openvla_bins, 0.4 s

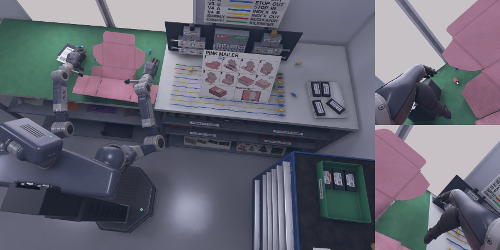R -219 -336 1432, 9 -16 98, 13 -98 -17, 96, tips 15 -12 123, 21 104 125, 4 106 125, -13 107 121, -28 105 102. L -665 -413 1500, 10 -15 98, -14 98 16, 96, tips 15 12 123, 21 -106 124, 4 -106 126, -13 -107 122, -28 -104 102. Base. Camera 2140, -1 -38 -92

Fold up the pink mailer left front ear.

131 120 151 128 128 128 255 128 128 128 128 128 128 128 128 128 128 128 128 128 128 128 128 127 129 128 128 128 255 128 128 128 128 128 128 128 128 128 128 128 128 128 128 128 128 128 128
